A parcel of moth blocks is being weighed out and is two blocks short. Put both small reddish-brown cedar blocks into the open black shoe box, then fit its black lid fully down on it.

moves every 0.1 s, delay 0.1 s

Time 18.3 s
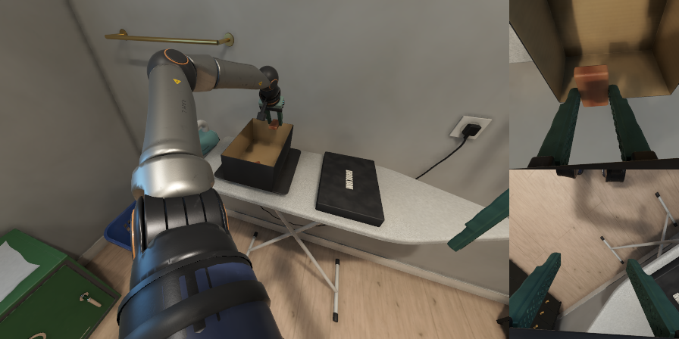C540 R565556270500600500458500591080e583510202 L517593433519584551406500535034e459528351

L495549503
L496550502500499499500
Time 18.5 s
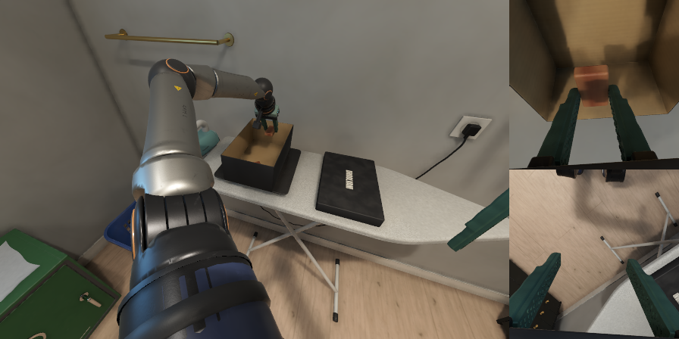C540 R565556270500600500458500591080e583510202 L516604433518584551406499535034e460532352

L496542501
L498532501
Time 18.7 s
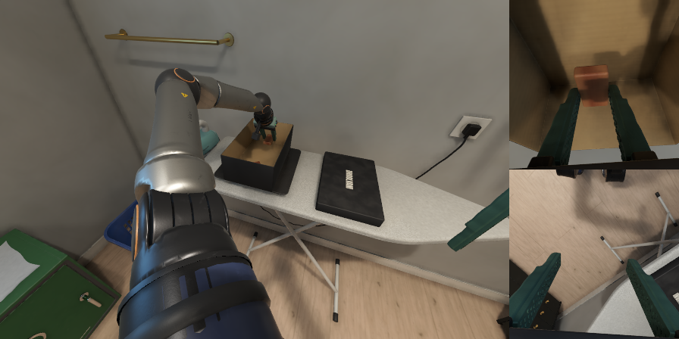C540 R565556270500600500458500591080e583510202 L515616434519584551406500534034e461536354

L500519500
L500511500
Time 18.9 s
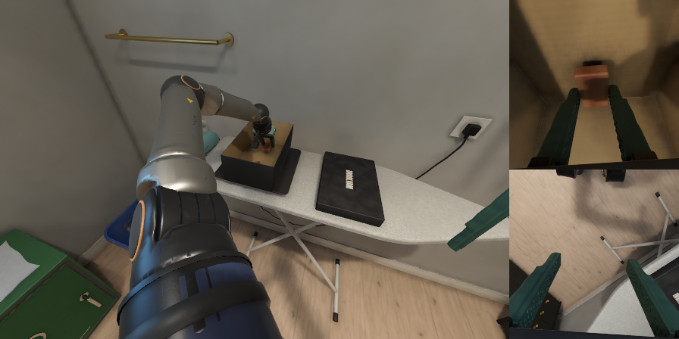C540 R565556270500600500458500591080e583510202 L514621434519584551406500534034e463538354

L500504500
hold
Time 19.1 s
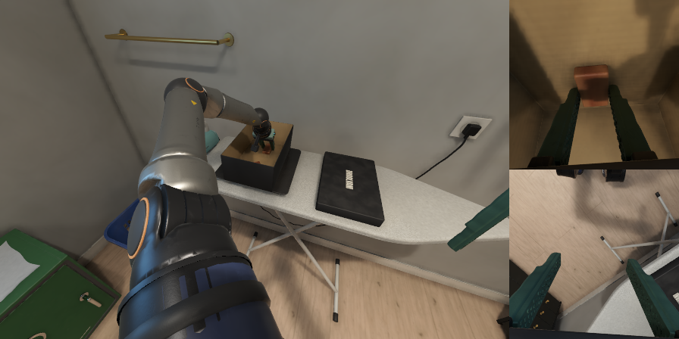C540 R565555270500600500458500591080e583510202 L515622434519584551406500534034e463538355

hold
L500502500500500500518
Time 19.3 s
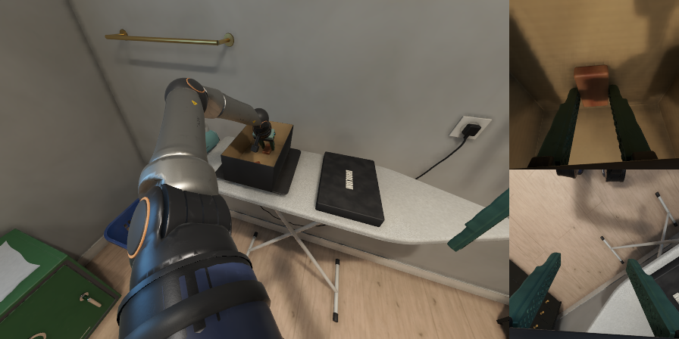C540 R565556270500600500458500591080e583510202 L515622434519584551406500534034e463538355

hold
hold
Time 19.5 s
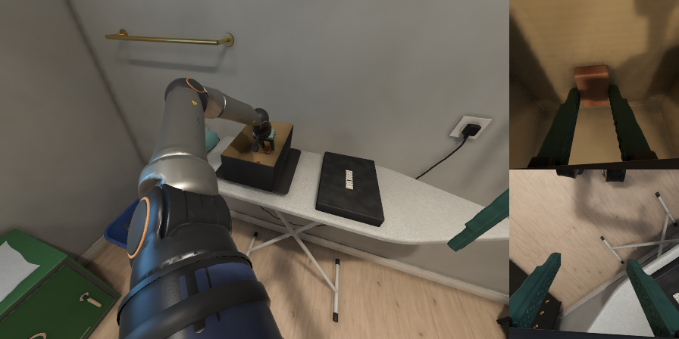C540 R565556270500600500458500591080e583510202 L514622434519584551406500534039e463538355

hold
hold
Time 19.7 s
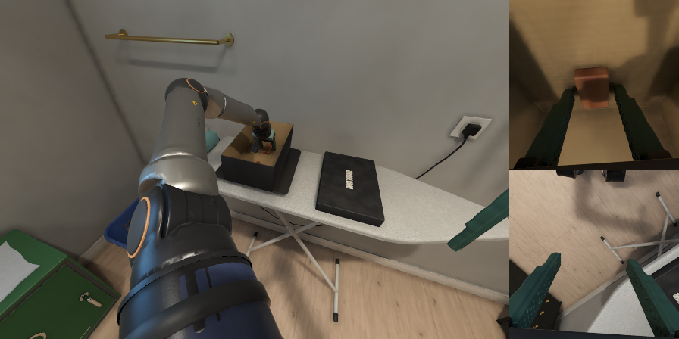C540 R565556270500600500458500591080e583510202 L514622434519584551406500534052e463538354

hold
L500496500
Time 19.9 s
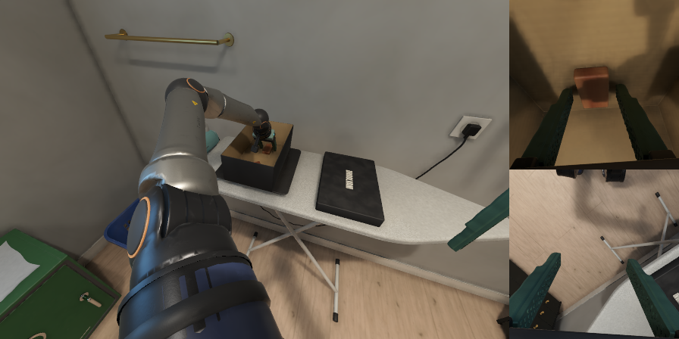C540 R565555270500600500458500591080e583510202 L515622434519584551406500534052e463538355

L500488500
L500475500
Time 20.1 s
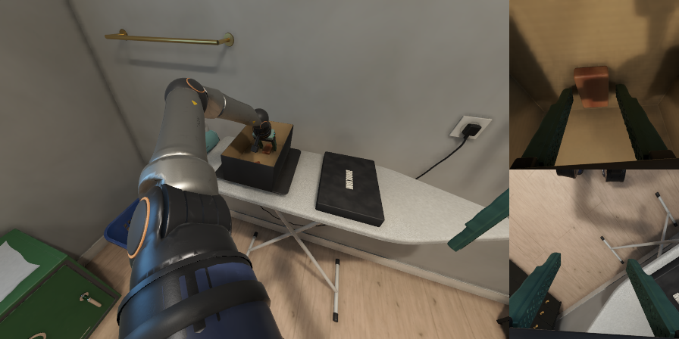C540 R565556270500600500458500591080e583510202 L514620434519584551406500534052e462537354

L500462500
L500454499
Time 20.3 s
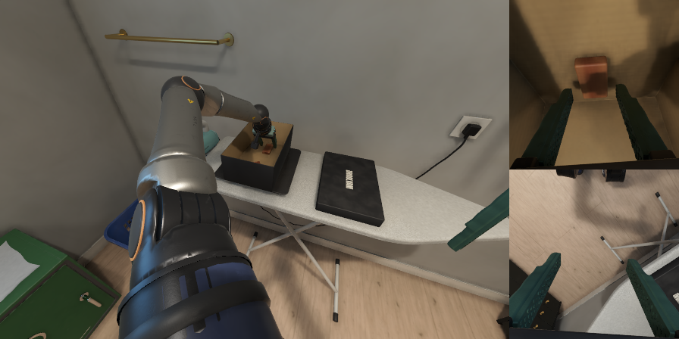C540 R565556270500600500458500591080e583510202 L514612434519584551406500534052e460535353

L500449499
L503450499500502499500
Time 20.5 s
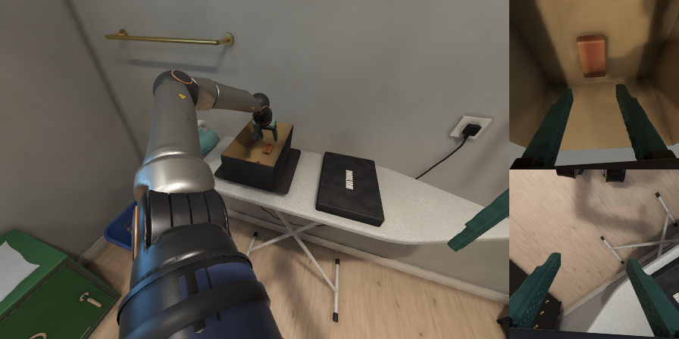C540 R565556270500600500458500591080e583510202 L514601434519584551406500534052e458531351

L508457496500503496500
L517470490500505491500
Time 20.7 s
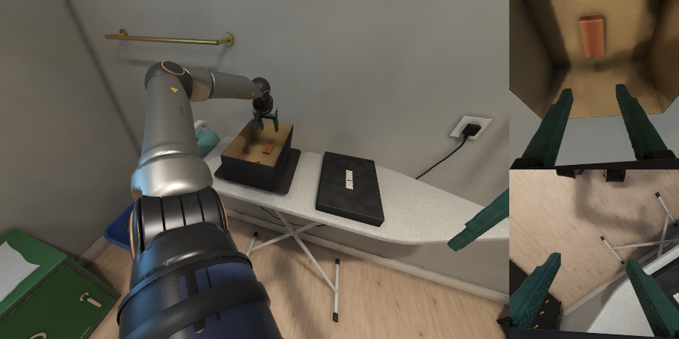C540 R565556270500600500458500591080e583510202 L516593434521583551407502536052e456528350

L530481484501509485500
L539488477500510481500
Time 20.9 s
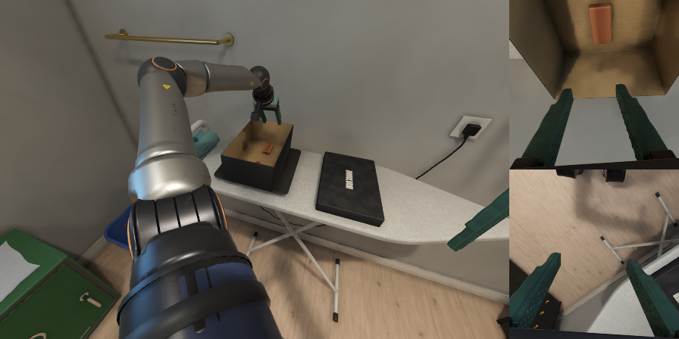C540 R565556270500600500458500591080e583510202 L520587431530581550409509540052e452529349

L544490473500510480500
L545491469499509480528
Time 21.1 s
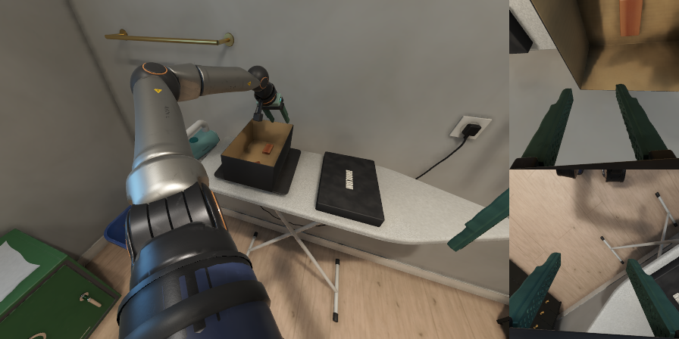C540 R565556270500600500458500591080e583510202 L532584424549574546416525549052e449532349

L544494466498509479500
L540501466497507480500
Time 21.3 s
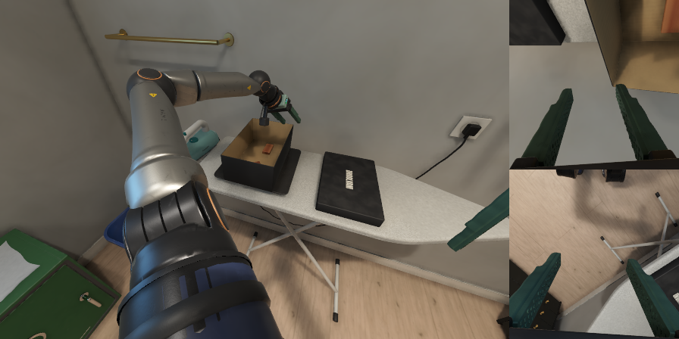C540 R565556270500600500458500591080e583510202 L541583417563565542425539553061e447534348

L537510464496506481500
L534513462495505481500
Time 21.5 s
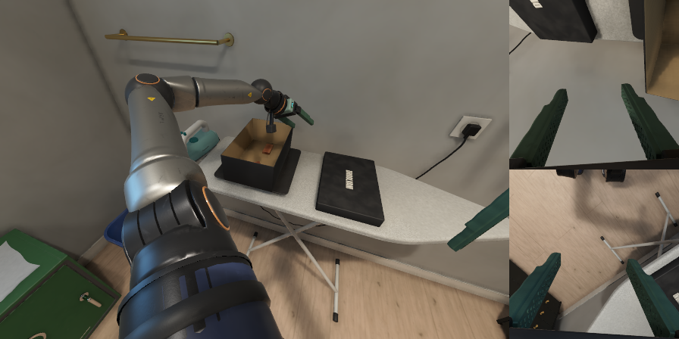C540 R565555270500600500458500591080e583510202 L548584411571559538431548555074e447537349

L531512458493503480500
L524507458492501480500
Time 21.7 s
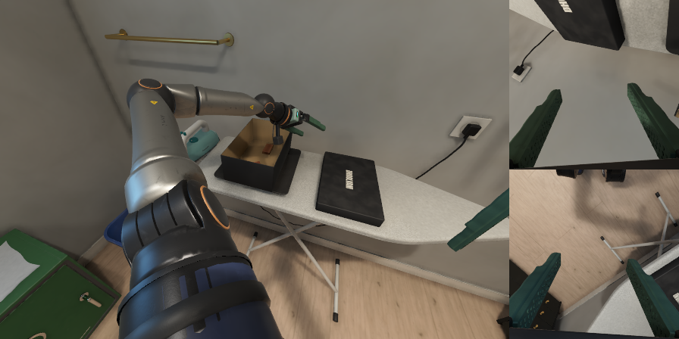C540 R565556270500600500458500591080e583510202 L557588400583546533444562554080e447538349

L518504457491500480500
L512501457490498480500
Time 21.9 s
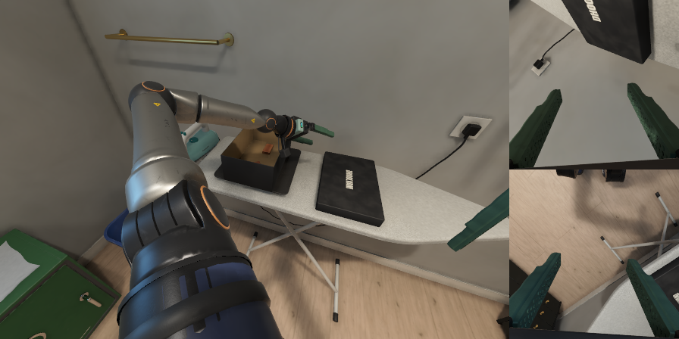C540 R565556270500600500458500591080e583510202 L561589390589535530454574550080e447538349

L505498460489496480500
L498498464488493481500
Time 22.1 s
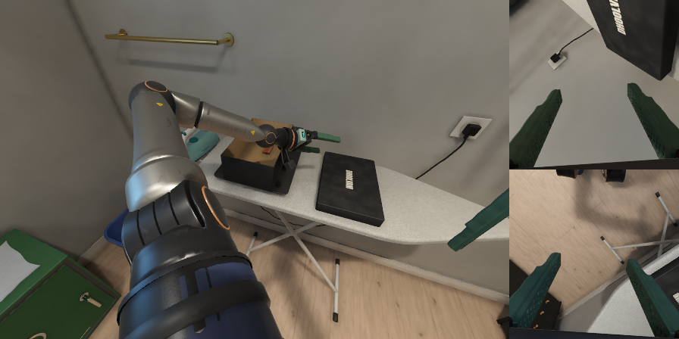C540 R565556270500600500458500591080e583510202 L562589383592527530462581544080e447538349

L491501469488491482500
L485511473488489484500
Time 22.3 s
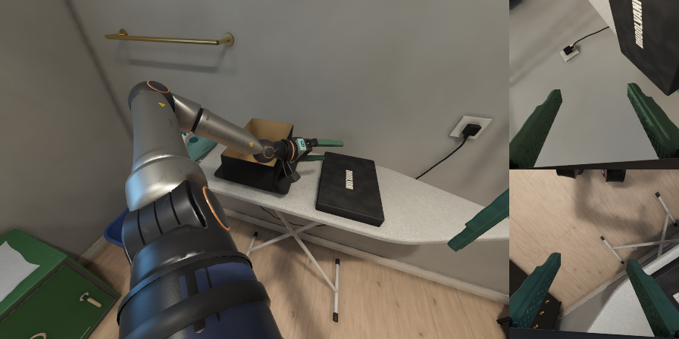C540 R565556270500600500458500591080e583510202 L561589376593516533472590534080e447539349

L483522478489489486500
L481530479490489488500
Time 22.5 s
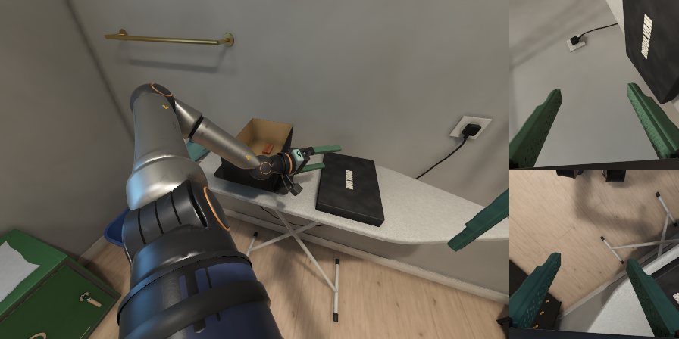C540 R565555270500600500458500591080e583510202 L557592370591509540480595524080e448543350

L479535476491488489500
L478534472492489491500
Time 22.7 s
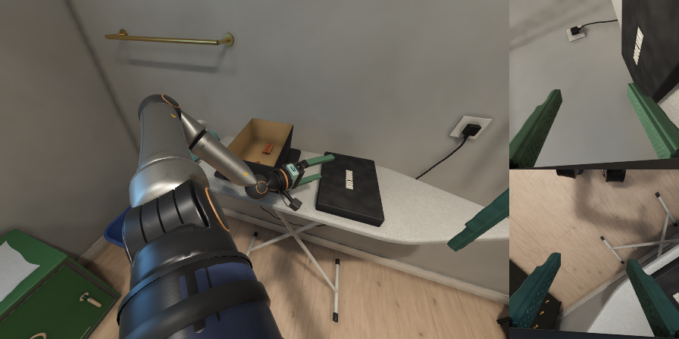C540 R565556270500600500458500591080e583510202 L553600365588504547487598515080e450552351

L478531467492491492500
L481527466493493493500
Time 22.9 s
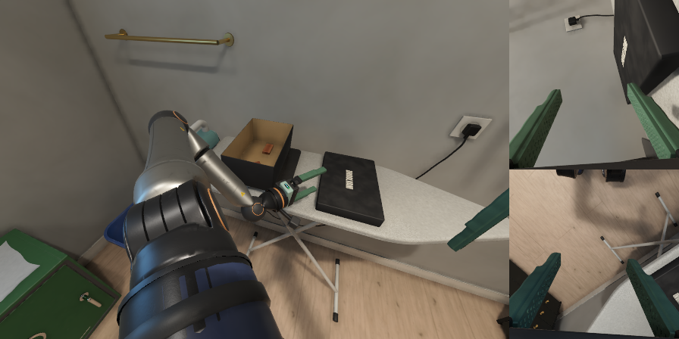C540 R565556270500600500458500591080e583510202 L548607358584502554493599508080e451561351

L484527467494494495500
L488531474496496497500
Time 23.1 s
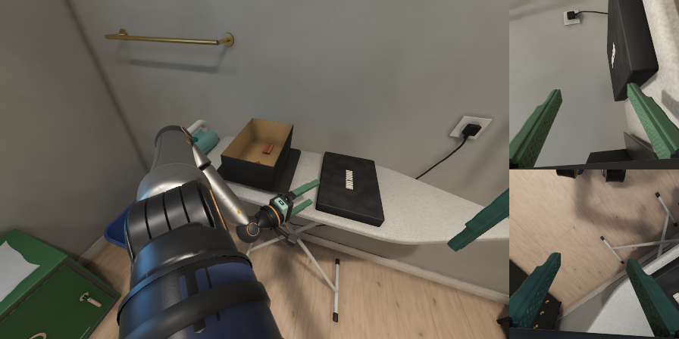C540 R565555270500600500458500591080e583510202 L544613350582500558497600503080e451570349

L494536484498498498500
L498535493e507527491
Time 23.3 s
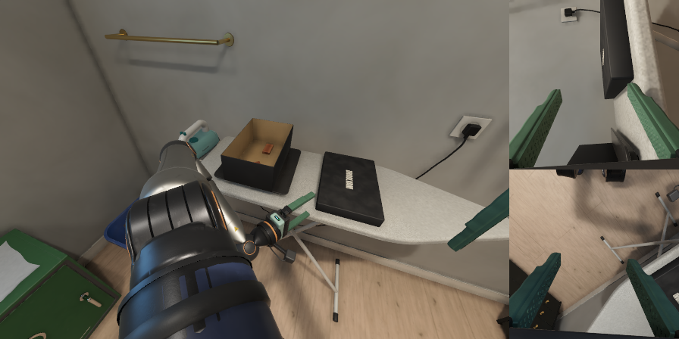C540 R565555270500600500458500591080e583510202 L541620345580500560499600500080e452579347

L500526498
L500516500
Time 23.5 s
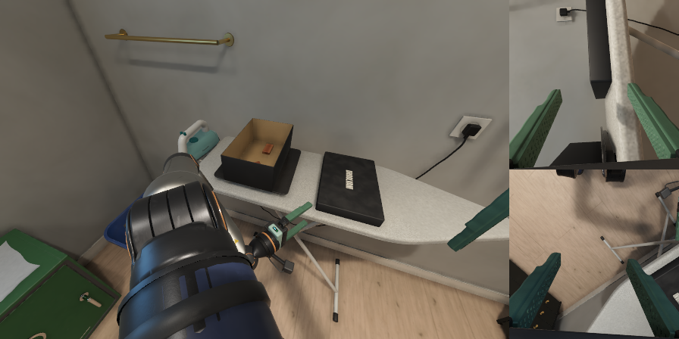C540 R565556270500600500458500591080e583510202 L541629344580500560500600500080e454583345

L500507500
hold
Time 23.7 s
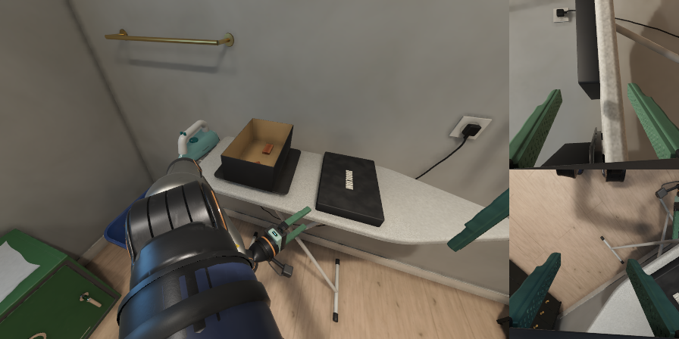C540 R565556270500600500458500591080e583510202 L541630344580500560500600500080e454584345

hold
L504500504
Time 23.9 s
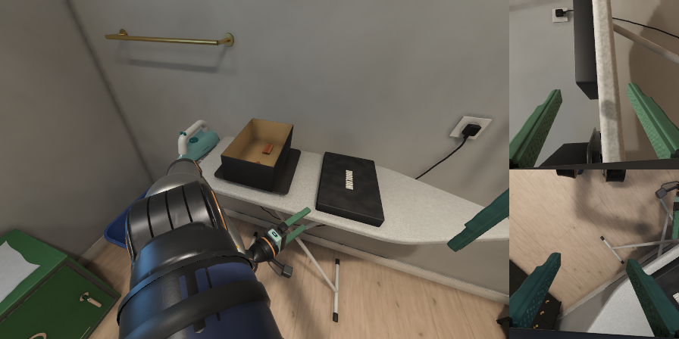C540 R565556270500600500458500591080e583510202 L541630344580500560500600500080e454584345

L509501508
L515501513
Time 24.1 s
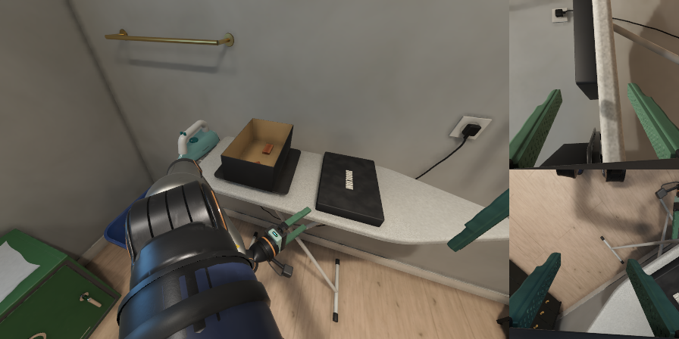C540 R565556270500600500458500591080e583510202 L543631345580500560500600500080e455584345

L519501516
L521502517
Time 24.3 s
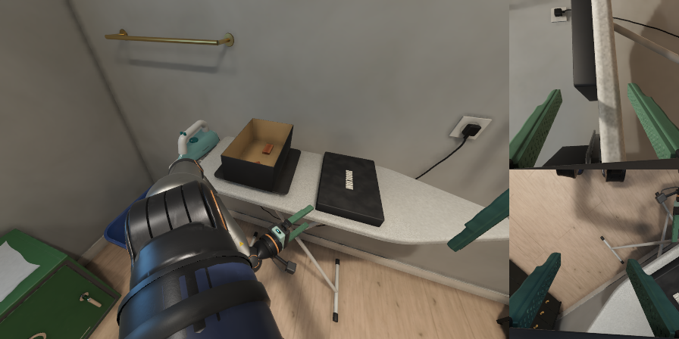C540 R565556270500600500458500591080e583510202 L546631348580500560500600500080e456584345

L523501517
L522501516
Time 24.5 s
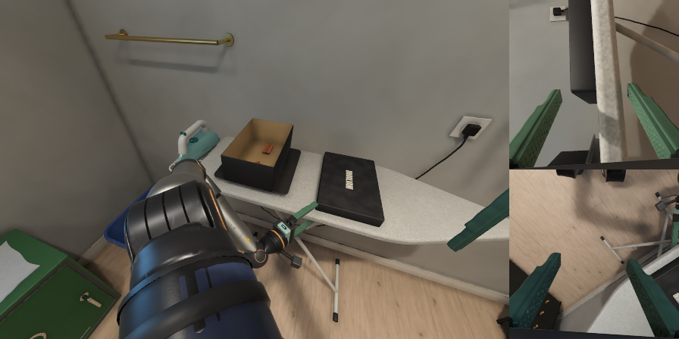C540 R565556270500600500458500591080e583510202 L551631352580500560500600500080e458585345

L521501515
L515503511
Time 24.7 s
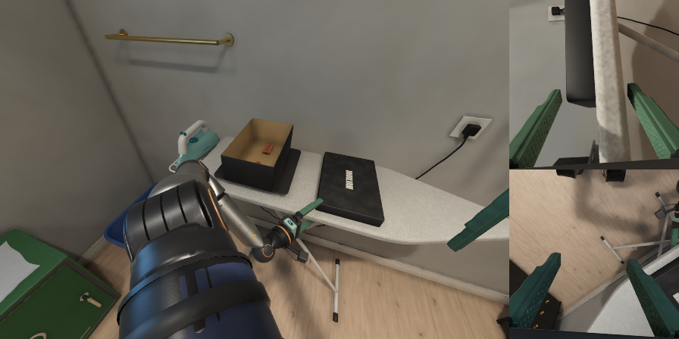C540 R565556270500600500458500591080e583510202 L556632356580500560500600500080e460586345

L508504506
L502504502
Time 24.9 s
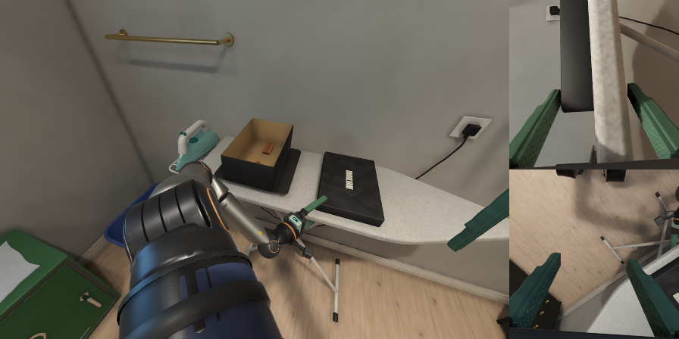C540 R565556270500600500458500591080e583510202 L558632358580500560500600500080e461587345

L500504500
hold
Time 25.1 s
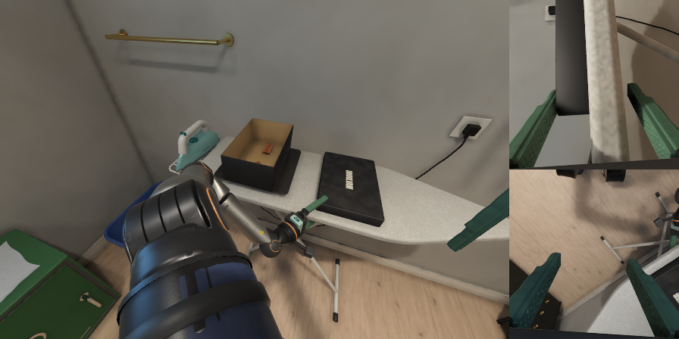C540 R565556270500600500458500591080e583510202 L559633358580500560500600500080e461588345

hold
hold
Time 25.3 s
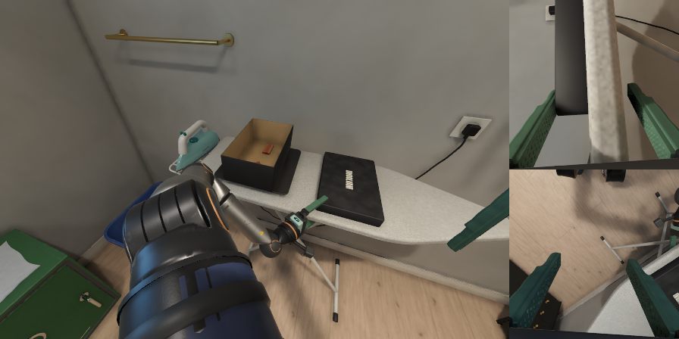C540 R565556270500600500458500591080e583510202 L559633358580500560500600500080e461588345

L497503497
L493503494
L486503489
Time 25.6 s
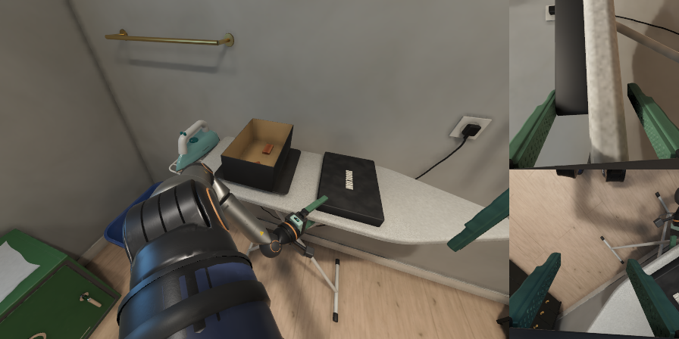C540 R565556270500600500458500591080e583510202 L558633357580500560500600500080e461587345

L481503485
L479503482
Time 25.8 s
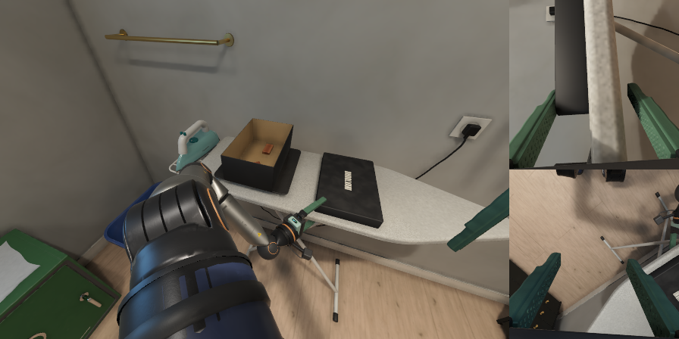C540 R565556270500600500458500591080e583510202 L554633354580500560500600500080e459587345

L477503481
L477503482
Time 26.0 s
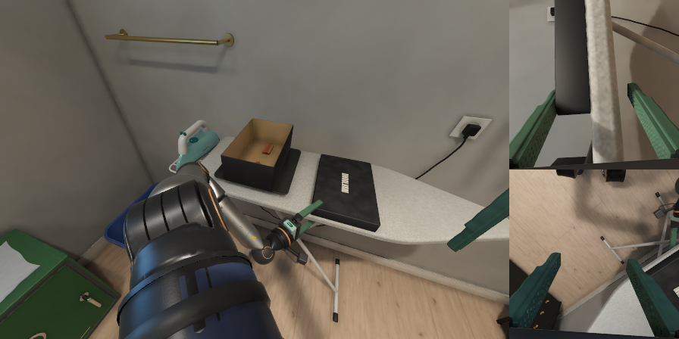C540 R565556270500600500458500591080e583510202 L551633351580500560500600500080e457586345

L479503484
L483502487
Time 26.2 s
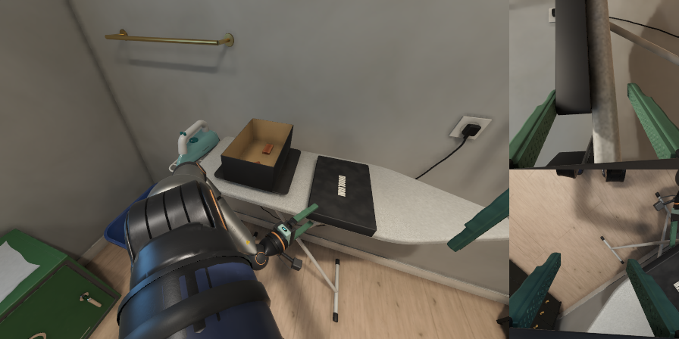C540 R565556270500600500458500591080e583510202 L545633347580500560500600500080e455586344

L489501491
L494501495
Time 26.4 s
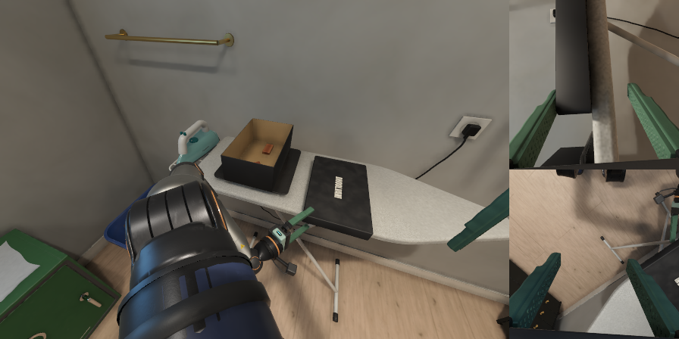C540 R565556270500600500458500591080e583510202 L543633345580500560500600500080e454586344

hold
L499500500
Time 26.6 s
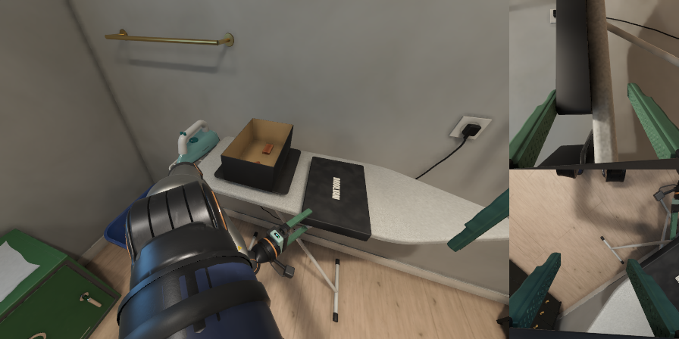C540 R565556270500600500458500591080e583510202 L542633344580500560500600500080e454586344

hold
hold
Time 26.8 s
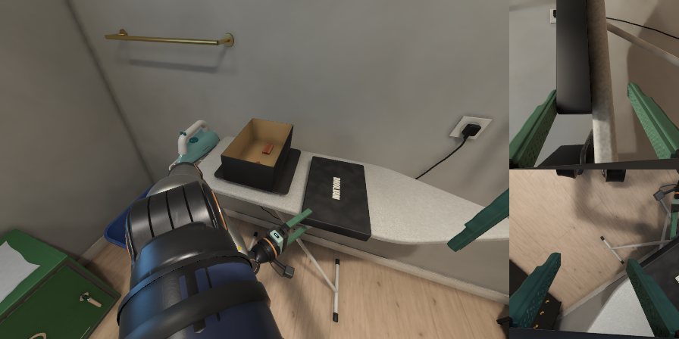C540 R565556270500600500458500591080e583510202 L542633344580500560500600500080e454586344

hold
L499496499500502500500
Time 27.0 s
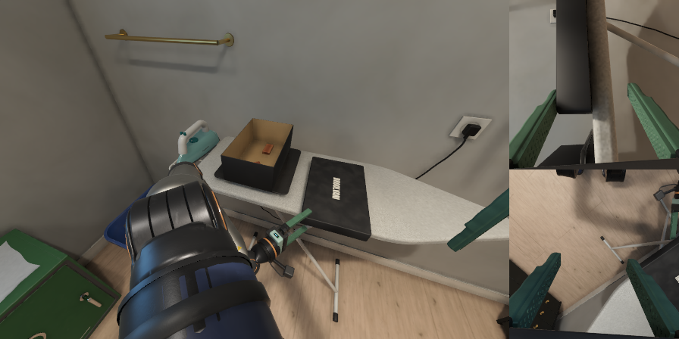C540 R565556270500600500458500591080e583510202 L542633344580500560500600500080e454586344

L498491499500505500500
L498489499500509499500
